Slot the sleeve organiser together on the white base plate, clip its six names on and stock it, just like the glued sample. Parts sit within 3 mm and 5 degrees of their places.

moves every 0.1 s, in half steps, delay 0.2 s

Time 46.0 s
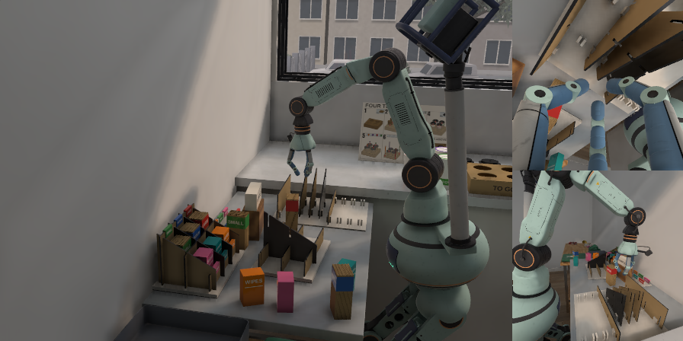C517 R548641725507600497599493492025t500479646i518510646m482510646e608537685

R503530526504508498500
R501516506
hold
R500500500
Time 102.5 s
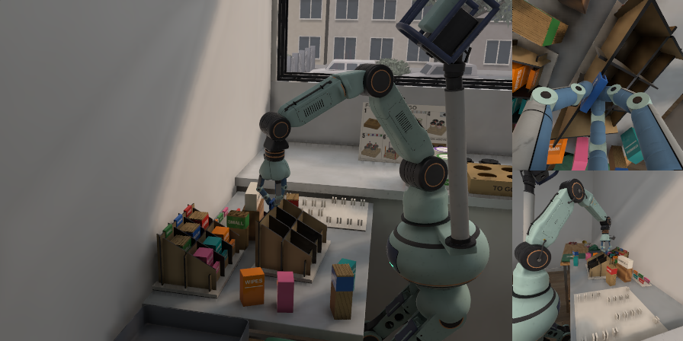C517 R516641636502599514596502472003t500485646i503505645m493505644e590546658

R500510500
hold
hold
Rt500517491i482487485m518489487
R500500500t500506498i493495496m506496497
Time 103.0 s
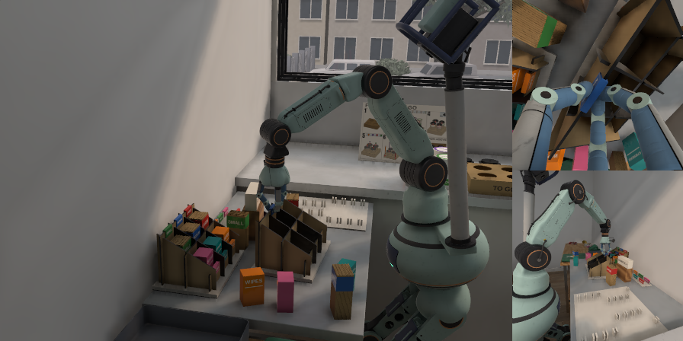C517 R516645637502599514596502472003t500485646i503505645m493505644e589547657

Rt500499500i501500500m499500500
Rt500497500i503502500m497502500
Rt500496499i504502499m496502499
hold
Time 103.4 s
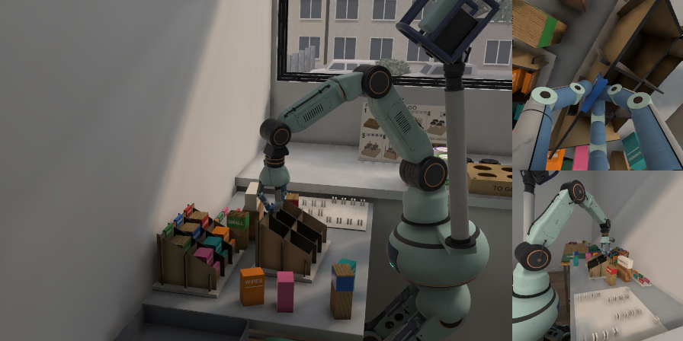C517 R516645637502599514596502472006t500484646i504506646m492505645e589547657

Ri502501500m498501500
R500496500t500498500i509504501m495503501
R500480500t500498501i511504502m494503502
R499464504500504500500m494503502
